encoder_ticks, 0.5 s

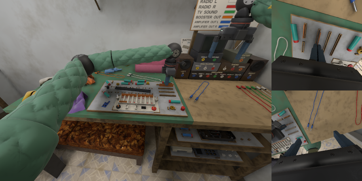R joints 100 52 -70 102 -78 115 -126, 728 -307 1087, 0 0 -100, 0 -100 0, 110. L joints 93 21 -84 95 93 -96 -8, 765 -68 881, 0 0 -100, -99 -12 0, 1. Torso joints 455. Base. Camera 150 15 1232, 80 17 -57, 21 -98 0
3187,2637,1250,3210,1166,3361,616,110,3110,2288,1088,3134,3109,951,1953,1,455,0,0,2048

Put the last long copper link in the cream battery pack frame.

3186,2637,1250,3209,1165,3360,616,110,3130,2388,1125,3294,3156,908,2020,0,456,0,0,2048
